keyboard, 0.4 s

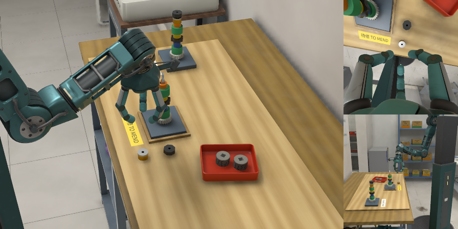R -72 810 1034, 0 100 0, -4 0 -100, 39, tips 0 -28 153, 25 14 152, -24 14 153. Base. Camera 962, 0 62 79, 100 0 0

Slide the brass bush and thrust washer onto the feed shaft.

> a3 f76 s6 x1
